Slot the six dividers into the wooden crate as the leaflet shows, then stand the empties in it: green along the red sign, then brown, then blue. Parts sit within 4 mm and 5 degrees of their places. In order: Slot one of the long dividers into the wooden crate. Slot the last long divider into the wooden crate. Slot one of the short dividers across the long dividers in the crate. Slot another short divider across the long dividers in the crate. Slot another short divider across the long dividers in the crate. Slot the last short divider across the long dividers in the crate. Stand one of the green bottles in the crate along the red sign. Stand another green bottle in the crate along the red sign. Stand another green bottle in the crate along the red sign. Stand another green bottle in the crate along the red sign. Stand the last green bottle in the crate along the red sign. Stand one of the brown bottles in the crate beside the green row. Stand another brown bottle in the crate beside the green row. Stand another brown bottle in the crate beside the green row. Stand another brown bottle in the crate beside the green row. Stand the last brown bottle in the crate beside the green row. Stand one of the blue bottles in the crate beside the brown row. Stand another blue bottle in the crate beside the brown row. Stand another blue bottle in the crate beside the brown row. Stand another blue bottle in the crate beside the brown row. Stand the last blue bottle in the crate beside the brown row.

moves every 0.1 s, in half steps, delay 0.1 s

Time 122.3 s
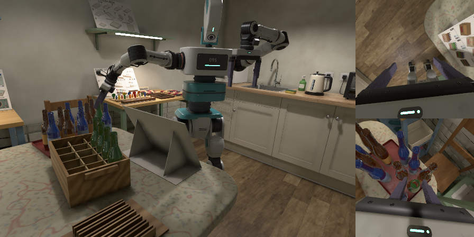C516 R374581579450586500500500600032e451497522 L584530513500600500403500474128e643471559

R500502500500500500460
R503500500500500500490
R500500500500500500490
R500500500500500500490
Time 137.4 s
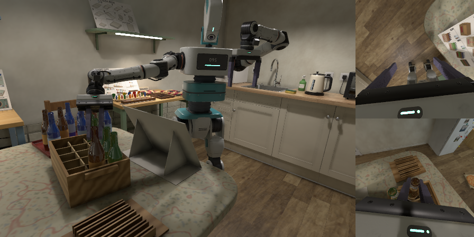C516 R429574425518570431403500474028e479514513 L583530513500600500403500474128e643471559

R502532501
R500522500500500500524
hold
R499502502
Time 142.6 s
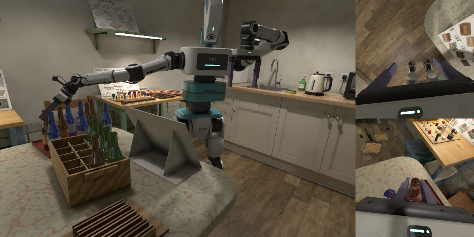C516 R326580515432571481474500597028e447520527 L584530513500600500403500474128e643471559

hold
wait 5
R500468500
R500434500
R502406501
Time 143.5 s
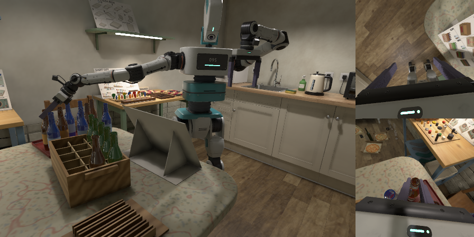C516 R326575515432571482474500597028e447517526 L583530513500600500403500474128e643471559

R502392501
R500388500
R498390499
R498390499
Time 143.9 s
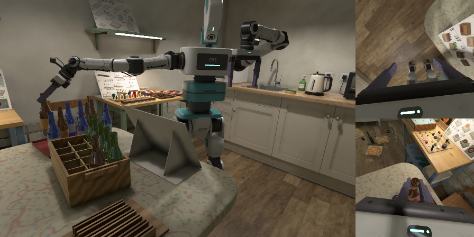C516 R327549515432571482474500597028e447506525 L584530513500600500403500474128e642471559

R500390500
R504390495
R513396488
R532418469499488502500
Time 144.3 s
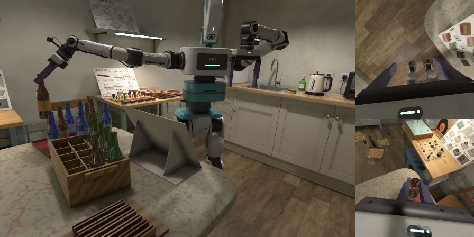C516 R327528515432571482474500597028e447496526 L583530513500600500403500474128e642471559

R550444451499474502500
R566470436500468503500
R580488426502464501500
R588498420500462500500
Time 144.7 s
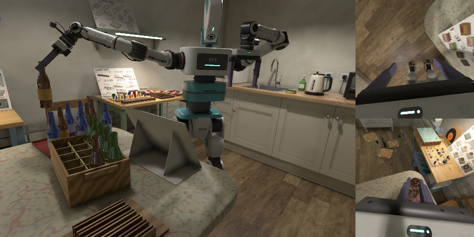C516 R340518503436570469456500590028e457491520 L584530513500600500403500474128e642471559

R588500420498462499500
R588500423501464498500
R588500423501464498500
R588498423500462500500
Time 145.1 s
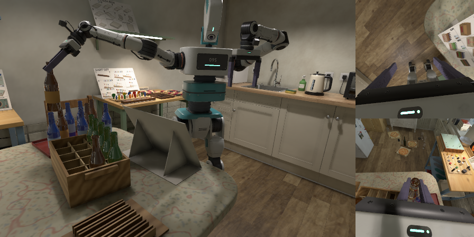C516 R360518486448571452432500574028e469489516 L584530513500600500403500474128e642471559

R590498424500462500500
R590498424500462500500
R590498424501464498500
R590498424500464497500
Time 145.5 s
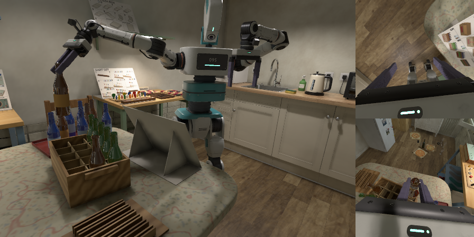C516 R379518469463571439414499551028e478488514 L584530513500600500403500474128e642471559

R591498425498462499500
R591500425500462500500
R590500427500462500500
R588500428500464500500
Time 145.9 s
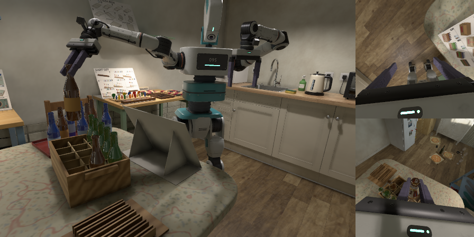C516 R400518453482571432403500525028e484487513 L584530513500600500403500474128e643471559

R583502434500466500500
R564508450500474500500
R540514469498482499500
R520514486
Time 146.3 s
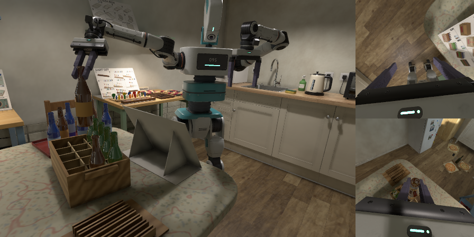C516 R417520439499571429400500501028e486487513 L584530513500600500403500474128e643471559

R507510495500498500500
hold
hold
hold
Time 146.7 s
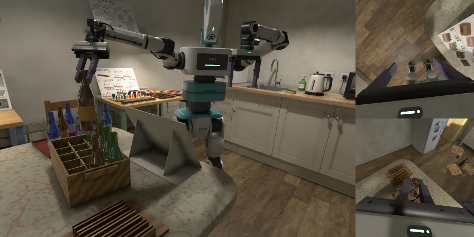C516 R417521439500571430400500500028e486488513 L584530513500600500403500474128e643471559

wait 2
R500520500
R500546500503500500500
R500574500504500498500
R500590500504500498500
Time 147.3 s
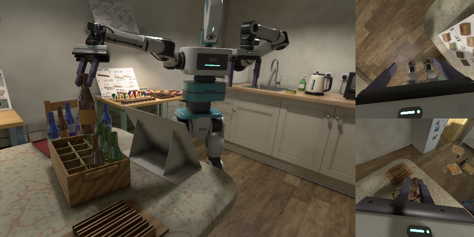C516 R417528438500572430400500500028e487493512 L584530513500600500403500474128e643471559

R500600500
R499604502
R500604503
R500604503
